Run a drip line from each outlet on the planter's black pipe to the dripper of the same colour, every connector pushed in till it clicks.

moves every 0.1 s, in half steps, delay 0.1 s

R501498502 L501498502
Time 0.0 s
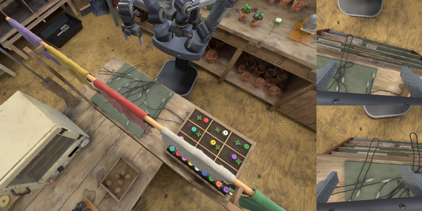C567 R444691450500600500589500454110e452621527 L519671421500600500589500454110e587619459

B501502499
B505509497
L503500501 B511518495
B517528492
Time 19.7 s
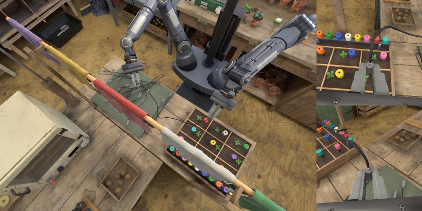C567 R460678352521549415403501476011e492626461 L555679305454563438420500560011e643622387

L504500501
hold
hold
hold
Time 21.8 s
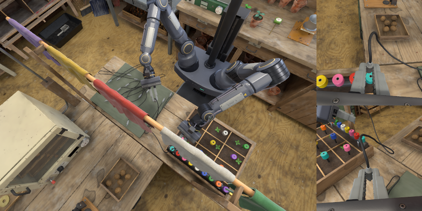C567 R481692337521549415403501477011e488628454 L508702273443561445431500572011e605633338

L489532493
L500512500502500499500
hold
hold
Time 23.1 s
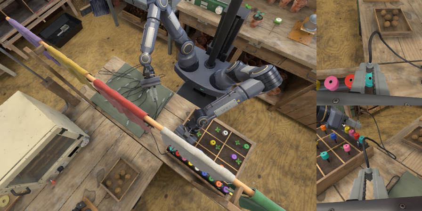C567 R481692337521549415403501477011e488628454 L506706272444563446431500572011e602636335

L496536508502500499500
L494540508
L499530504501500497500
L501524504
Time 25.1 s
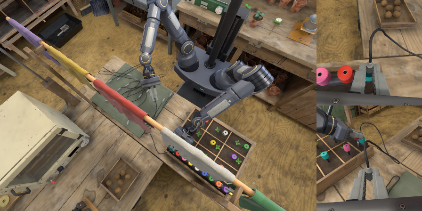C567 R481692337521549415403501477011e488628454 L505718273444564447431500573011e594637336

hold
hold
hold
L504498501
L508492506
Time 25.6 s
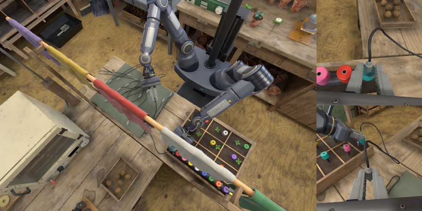C567 R481692337521549415403501477011e488628454 L505718273444564447431500573020e594637336

L513482512
L523456524497500503500
R503500501 L537430532494502506500
R512500498497498499500 L546406539491502510500
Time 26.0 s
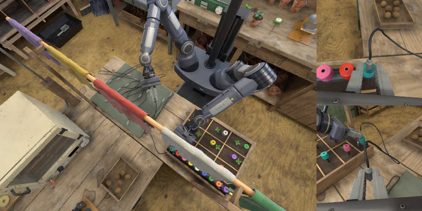C567 R481692337521549415403501477011e488628454 L508712276443562446431500573020e601631341

R526502489499494498500 L553392541491500510500
R554504472499492496500 L563392541493490511500
R581504454497494497500 L575404539499478509500
R608500440 L580428535516458503500
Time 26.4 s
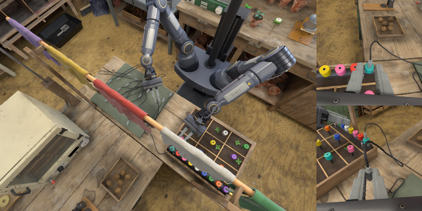C567 R489693332525548416404503473011e485630450 L521691284441555440428499570020e618623356

R621496434496504501500 L580456533535442496500
R625498428495512504500 L573480533550438493500
R625502426493516505500 L568492535560442489500
R619512428495520504500e523512390 L562498537566450489500
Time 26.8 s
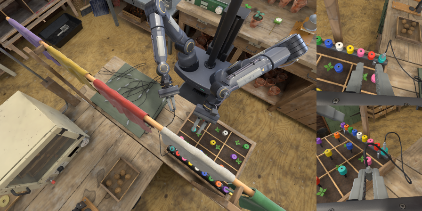C567 R510693319522546414403501476011e485630439 L535682290464569437409489540020e624621361

R614528432496524501500e533520376 L560498544573454489500
R593550444503520501500e534530380 L562494548577462490500
R566566458506516500500e529536396 L563490552578468492500
R536556475506508500500e518530432 L565480553568476493500
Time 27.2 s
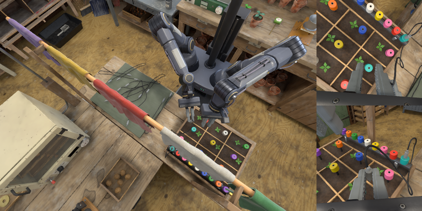C567 R533699305509545411401499490011e491634415 L548681298486594470401486502020e622622358

R516534490504504499500e507520466 L562474550553484494500
R503514501e500508487 L548474538531490498500
R501504504502500499500e499502496 L526484520512494498500
L512492511
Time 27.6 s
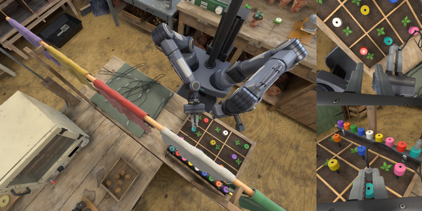C567 R538708301505548413400500494011e493638405 L561677307492599506402493484020e623622358

hold
L499498503
hold
hold
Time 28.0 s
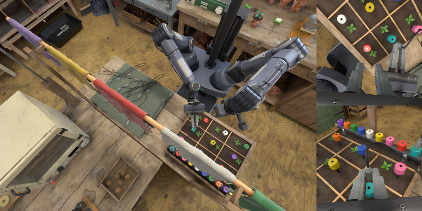C567 R538708301505549413400500494011e493638405 L562676308492600506402494483020e624622358

hold
R499498503 L499498503
hold
hold
L499498504
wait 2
R505516502
R509534501
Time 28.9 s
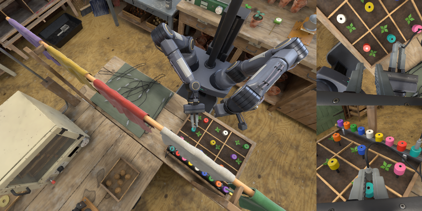C567 R538708301505549413400500494011e493639404 L562676308492600506402494483020e623622358

R508538499
R504530501
R503524503
R501522502
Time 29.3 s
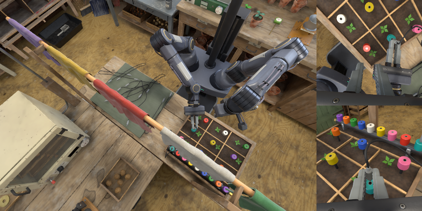C567 R539715301505549413400500494011e491644400 L562676308492600506402494483020e623622358

R499524503
R499526503
R499534503
R501534502
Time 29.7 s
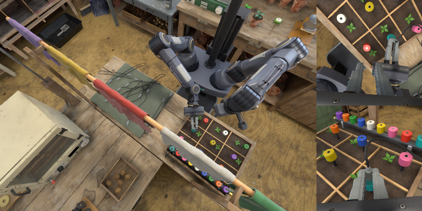C567 R539718301505548412400500494011e490647398 L562676308492600506402494483020e623622358

hold
hold
R498520501
R498508501
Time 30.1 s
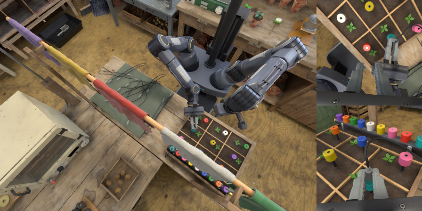C567 R539718301505545411400499494011e489649397 L561676308493600506402494483020e623622357

R500506500
hold
R501506502
hold
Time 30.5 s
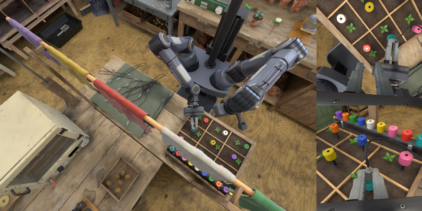C567 R539718301505548412400500494011e490647398 L562676308492600506402494483020e623623357

L501498502
R501502502
R501498502
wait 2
R499498503500500500510
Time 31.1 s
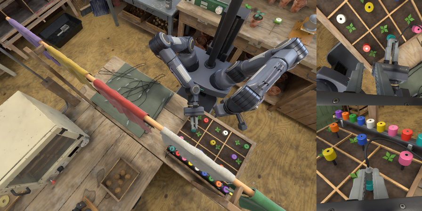C567 R539718301505549413400500494011e490646398 L561676308493600506402494483020e623623357

R499498503500500500509
hold
hold
hold
hold
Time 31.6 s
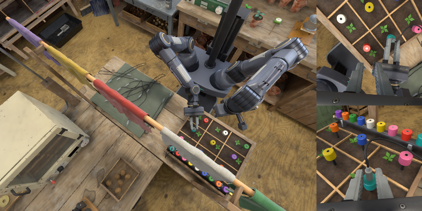C567 R539718301505549413400500494020e490646398 L562676308492600506402494483020e623623358

hold
R501494510501498502500
R498484520499498503500
R495462540496496506500
R490440556491496510500
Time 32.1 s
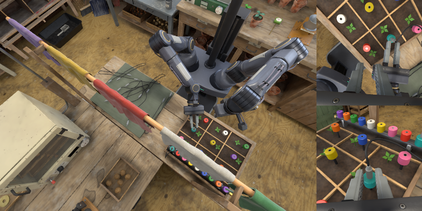C567 R539715305506548412400498492020e490642403 L562676308492600506402494483020e623623358

R481416566486496514500
R466404567483500517500
R446406568484508521500
R425416571487518524500
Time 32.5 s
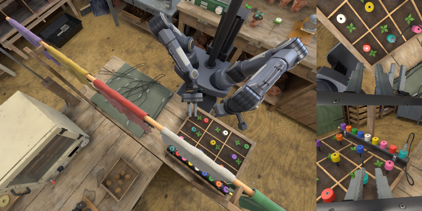C567 R534699317502540408401487492020e490633417 L561676308492600506402494483020e623622358

R405440574495534527500
R389460577502546531500
R386480579514554529500
R381490582522558526500
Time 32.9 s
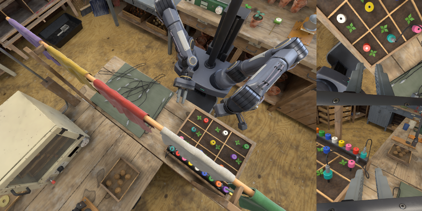C567 R510687335465536414409464522020e500622443 L562676308492600506402494483020e623623357

R384498586526558519500
R389498588527556512500
R400492584522548507500
R420486573514538504500
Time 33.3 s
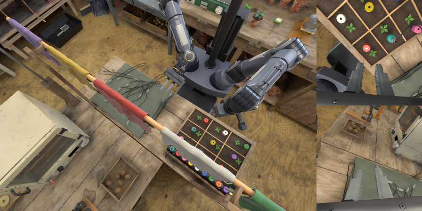C567 R490686350436544437424451544020e502621449 L561676308493600506402494483020e623623357

R446486551505526502500
R474490528501514502500
R489496512501506502500
R498498505
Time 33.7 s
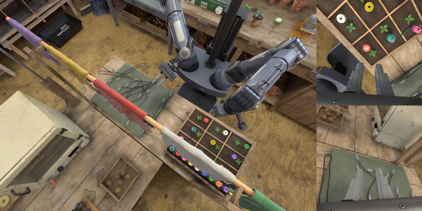C567 R480684359426545450433448553020e504621455 L561676308493600506402494483020e623623357

hold
hold
R502508499504500499500 L500506513502502499500
R501524497509502497500 L497514527504506501500
R502552493525510487500 L488532551509510507500
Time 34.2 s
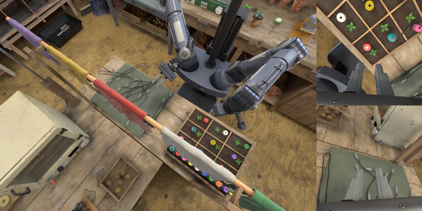C567 R480686359426547452433447552020e503621453 L561678310493599508401494485020e624622358

R502576489543520476500 L480550575514510514500
R504586488556528465500 L478560588517510517500
R508580493559532458500 L479554586516508516500
R512572498560532449500e459546391 L487538564514506510500
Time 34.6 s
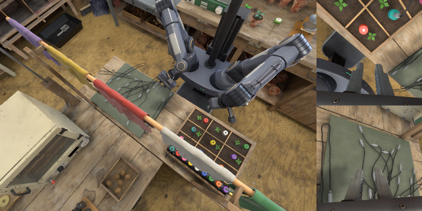C567 R481703357435575488429446545020e497625431 L557689327483597519402485491020e628622362

R515566499557530444500e454556400 L494522538508506504500
R515564501554528436500 L498508518
R520558502549524434500
R522558501544522427500 L501498504
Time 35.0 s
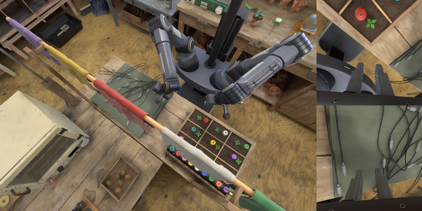C567 R483715356469591527418460542020e490634416 L556692331482596523402484493020e629621363

R523560500540518427500
R520564503534514433500
R519562506527510444500
R513548508517506464500
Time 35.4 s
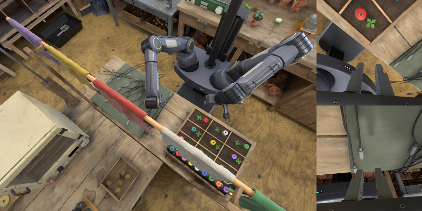C567 R488728356519583552411492545020e479653402 L556692332482596523402484493020e629621363

R508530506509502484500
R504512505
hold
hold
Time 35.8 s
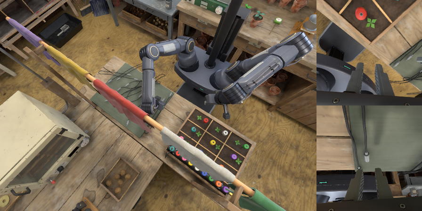C567 R489734357530577557411500547020e475663398 L556692332482596523402484493020e629621363

hold
R508518510500502500500
R517538519500504500500
R519546523500504500500
R516542520500504500500
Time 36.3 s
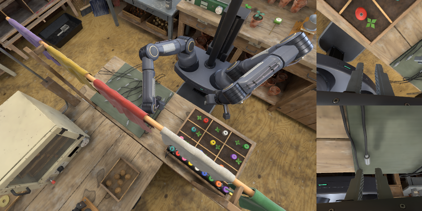C567 R491738359531577556412500548020e474663399 L556692332482596523402484493020e629621363

R509534514
R505526509
hold
R501504502
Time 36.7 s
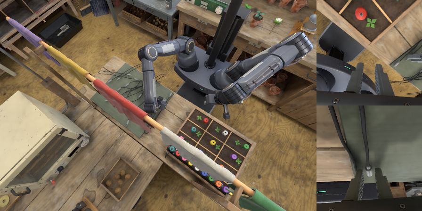C567 R493746362532576556413500549020e472666399 L556692332482596523402484493020e629621363

hold
R501498502500500500480
R501498502
hold
hold
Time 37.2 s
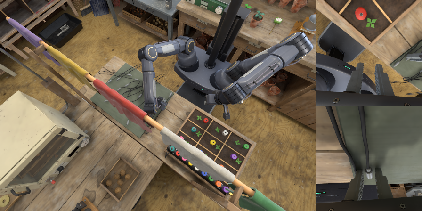C567 R493746362532576556413500549014e472666399 L556692332482596523402484493020e629621363

hold
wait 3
R499490503499500503500 L492498507500504500500
R492478503497500503500 L477496514500508500500
R477456506492504507500 L451496530500518500500
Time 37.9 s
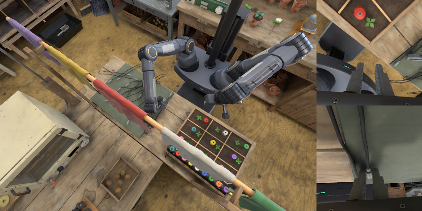C567 R493745362531577556413499549011e472665399 L555692332483596524401484495020e629621363

R453438512488508513500 L423498546502530499500
R423436521489518517500 L400510559507536495500
R399448527491528518500 L389524565510538492500
R384462531493536517500 L386540568516536490500
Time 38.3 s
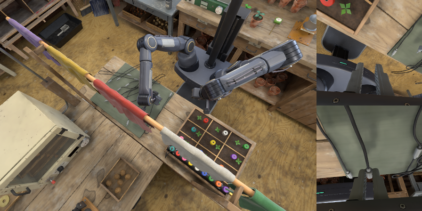C567 R478732365528584546420494560011e471654411 L535694343493595531403487518020e612624352

R382470531493536517500 L390552567519532489500
R392474530493532517500 L399568563523526488500
R409476526493528515500 L409580562525522487500
R440482517495520510500 L424594556526516484500
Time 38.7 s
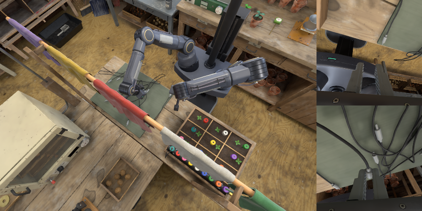C567 R457727371528589536436490576011e469652419 L515705355507590543407491535020e590632344

R470488511498510505500 L441604550526510482500
R489494504 L461606539521504482500
L478594529516500484500
R504498501501500502500 L493564517509500488500
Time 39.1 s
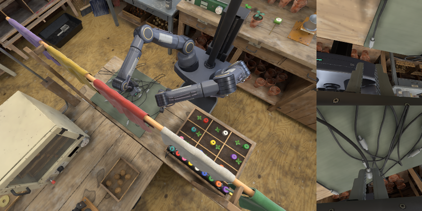C567 R450725373528591532441489580011e468652422 L503729366524578557408498540020e563654338

L501536508504500494500
L501514504
L502502499500498500500
L502498499
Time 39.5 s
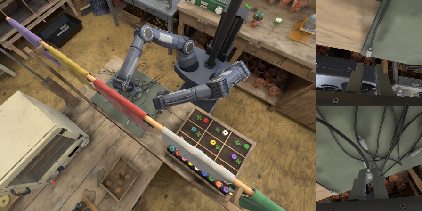C567 R450725373527591532442489580011e468651422 L503734367526576559408500540020e560658338

L502498499500500500500
L503498501
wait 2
R504498499 L504498499
R506498498 L506498498
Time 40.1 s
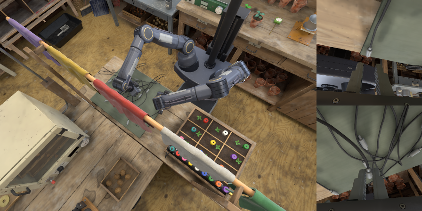C567 R450725373527591532442489580011e468651422 L503734367526576559408500540020e560658338

hold
hold
hold
L508512510500504500500
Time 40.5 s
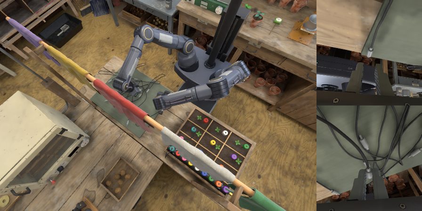C567 R451725372527591532442489580011e468651422 L503734367526576559408500540020e561658337

L511524519500506500500
L514536527500510500500
L514538529501510502500
L512534523501508502500e488508508
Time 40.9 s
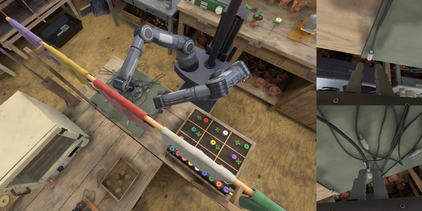C567 R451725372527591532442489580011e468651422 L505738370528576558410500544020e559659338

L507526514e490506508
L505520507e491508503
L503516503e495510498
L505510502e497508497
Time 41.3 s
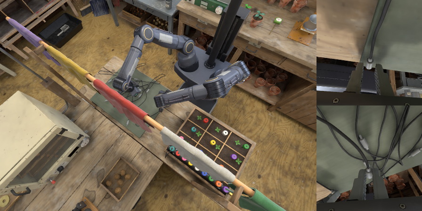C567 R451725372527591532442489580011e468651422 L506745373530576557412500547020e557661339

hold
hold
L502498499498500501480
hold
